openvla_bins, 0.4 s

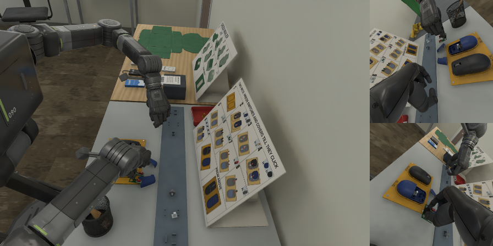R -161 155 759, -4 75 66, 11 -65 75, 1, tips 16 35 124, 16 57 126, 7 45 63, -10 43 56, -22 41 51. L -117 3 929, -8 76 65, -39 -62 68, 6, tips 17 -32 106, 18 -62 108, 7 -44 74, -10 -41 66, -22 -39 59. Base. Camera 1493, 7 -76 -65

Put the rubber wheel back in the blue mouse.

98 106 160 131 111 110 0 128 128 128 128 128 128 128 128 128 128 128 128 128 128 128 128 128 128 128 128 128 16 128 128 128 128 128 128 128 128 128 128 128 128 128 128 128 128 128 128
